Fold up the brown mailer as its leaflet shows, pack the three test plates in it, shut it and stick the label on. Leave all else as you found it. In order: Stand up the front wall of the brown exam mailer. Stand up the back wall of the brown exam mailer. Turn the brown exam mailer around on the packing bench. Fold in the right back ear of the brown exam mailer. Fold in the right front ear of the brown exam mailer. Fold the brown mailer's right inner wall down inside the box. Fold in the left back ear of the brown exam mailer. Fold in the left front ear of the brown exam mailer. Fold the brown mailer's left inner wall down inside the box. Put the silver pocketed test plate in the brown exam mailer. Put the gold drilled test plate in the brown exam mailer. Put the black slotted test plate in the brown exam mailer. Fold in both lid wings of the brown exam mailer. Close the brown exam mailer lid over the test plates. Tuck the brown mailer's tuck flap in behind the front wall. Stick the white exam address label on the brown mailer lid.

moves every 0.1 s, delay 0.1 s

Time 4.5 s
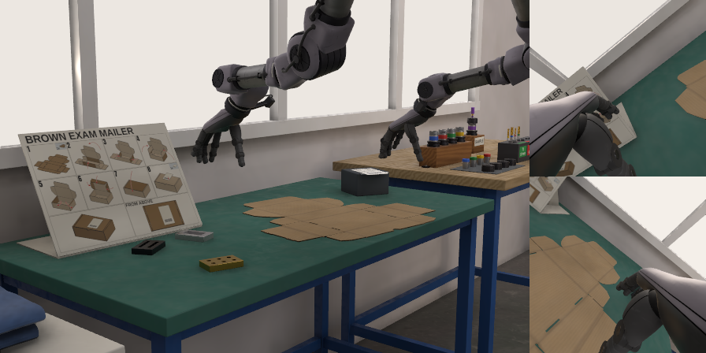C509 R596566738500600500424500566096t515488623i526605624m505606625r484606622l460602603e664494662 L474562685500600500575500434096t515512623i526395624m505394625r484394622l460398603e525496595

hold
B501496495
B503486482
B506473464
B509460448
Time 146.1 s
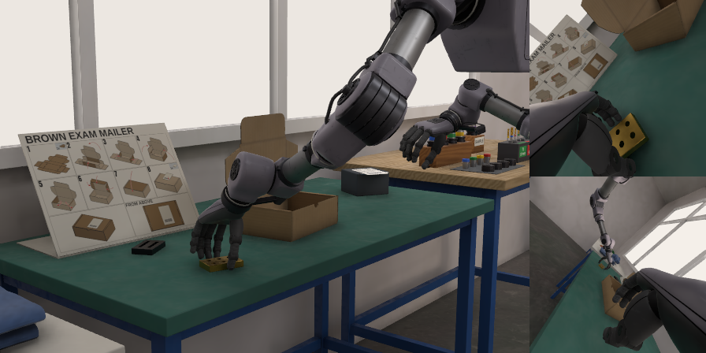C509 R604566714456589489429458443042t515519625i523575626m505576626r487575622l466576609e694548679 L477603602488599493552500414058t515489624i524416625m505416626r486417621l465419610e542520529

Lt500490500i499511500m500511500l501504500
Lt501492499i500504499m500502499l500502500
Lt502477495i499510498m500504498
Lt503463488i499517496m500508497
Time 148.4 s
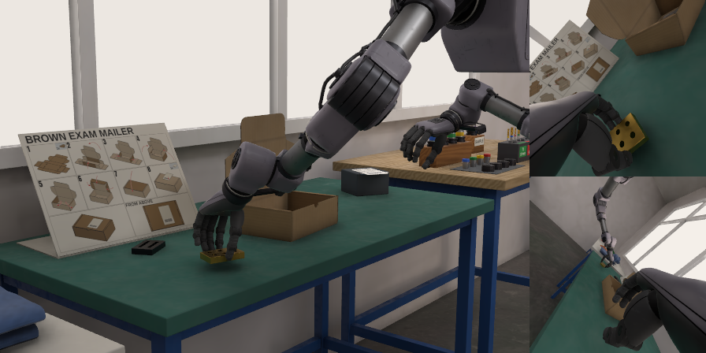C509 R604566714456589489430458443042t515519625i523575626m505576626r487575622l466576609e694548679 L477593603487599493548500412044t515482624i523423626m505422626r487426621l467428610e531504525

L516474539500532499500
L514483537500532500500
L514486538500533500500
L517484543500537500500
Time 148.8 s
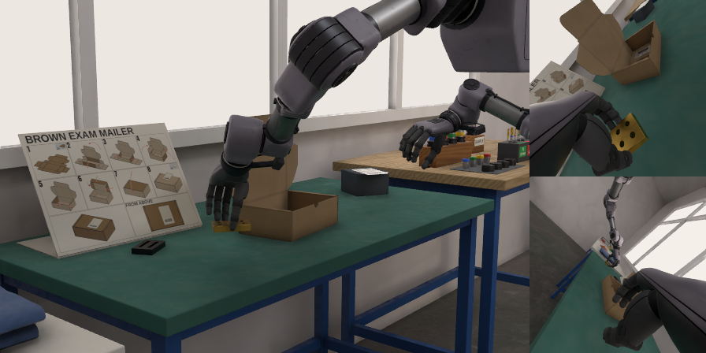C509 R604566714456589489429458443042t515519625i523575626m505576626r487575622l466576609e694548679 L482584618486599499505500400044t515482624i523423626m505422626r487426621l467428610e523502530

L520483549500539499500
L523484554501538499500
L528487561501531499500
L531492564501517500500
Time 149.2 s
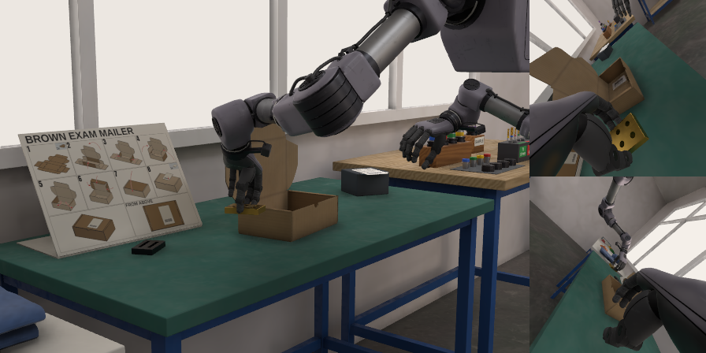C509 R604566714456589489429458443042t515519625i523575626m505576626r487575622l466576609e694548679 L491578638488599506454500411044t515482624i523423626m505422626r487426621l467428610e529530552

L533497564500507500500
L534499564
L532503561500500500500
L529510556
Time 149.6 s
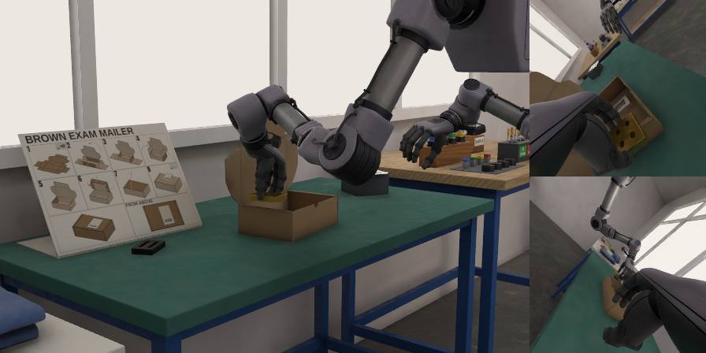C509 R604566714456589489429458443042t515519625i523575626m505576626r487575622l466576609e694548679 L504578664489599508445500417044t515482624i523423626m505422626r487426621l467428610e547549586

L521522542
L511534524
L502539509
L499537502
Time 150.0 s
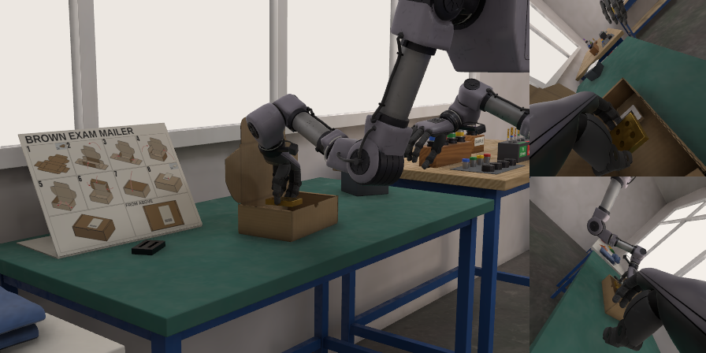C509 R604566714456589489429458443042t515519625i523575626m505576626r487575622l466576609e694548679 L512589679489599507445500417044t515482624i523423626m505422626r487426621l467428610e557552601

L499529500
L500521500
L500514500t501485498i499509499m500505499r500501500
L499506500t499500500i500501500m500501500r500500501
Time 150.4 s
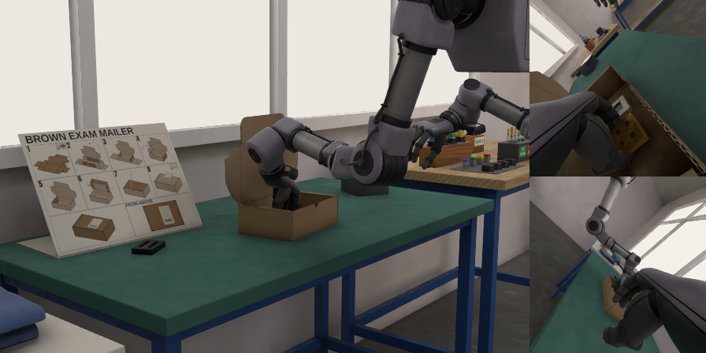C509 R604566714456589489429458443042t515519625i523575626m505576626r487575622l466576609e694548679 L512601680489599508445500417044t515482624i523423626m505422626r487426621l467428610e558552601

Lt500501500i500499500m500499500r500499500l500499500
Lr500498500
Li500499500m500499500l500498500
Lt500500499i500499500m500499500r500498500l500498500
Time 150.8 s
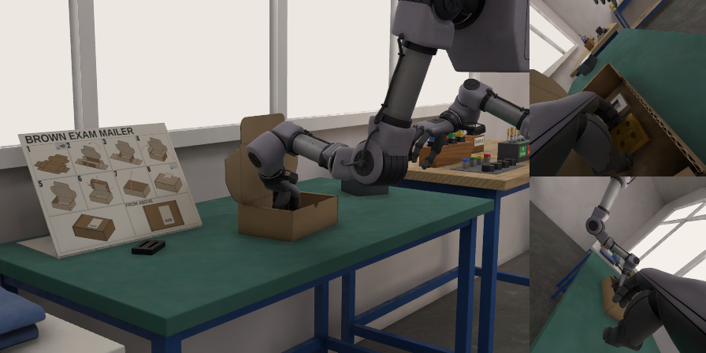C509 R604566714456589489429458443042t515519625i523575626m505576626r487575622l466576609e694548679 L511602680488599508445500417049t515484624i523420626m505420626r487425621l466426610e558552601

Lt500504500i500495500m500495500r499494500l499495500
Lt500510500i501492500m500492500r499489500l498490500
Lt500508500i501494499r499492500l498492500
Lt500504500i500498500l499494500
Lt500499500i500502500m500498499
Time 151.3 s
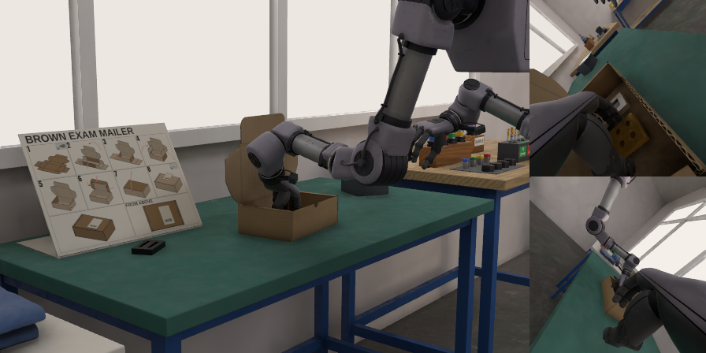C509 R604566714456589489429458443042t515519625i523575626m505576626r487575622l466576609e694548679 L511602679488599508445500417064t515492624i524414626m505413625r486415621l464415610e558552601

Lr500500501
hold
hold
hold
Lm500500501
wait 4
L503473503
L505446502
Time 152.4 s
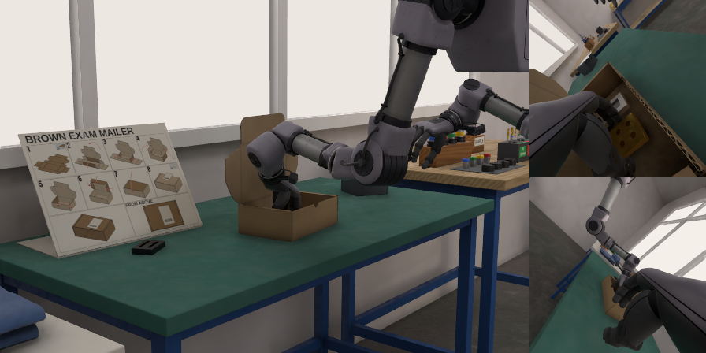C509 R604566714456589489429458443042t515519625i523575626m505576626r487575622l466576609e694548679 L511601679489599508445500417062t515491624i524415626m505413626r486415622l464415610e558552601

L498437491m500501500
L488449473m500502500
L477471455
L469488444
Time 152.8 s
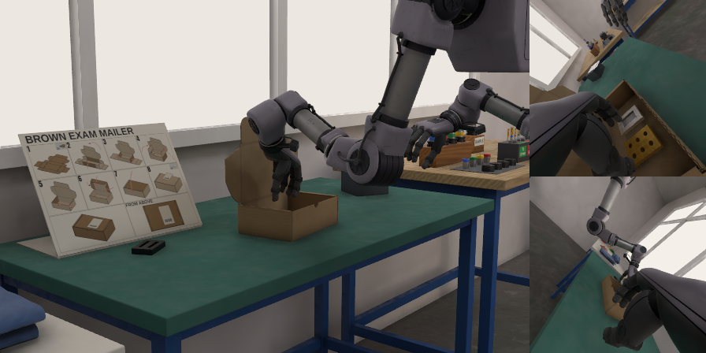C509 R604566715456589489430458443042t515519625i523575626m505576626r487575622l466576609e694548679 L509578674488599508445500417061t515491624i524415626m505414626r486415622l464415610e550550591

L466498438
L465500440500498499500t500501500i500499500l500499500
L460503446500489499500
L455505458500479500500t500502500m500499500r500499500l500499500
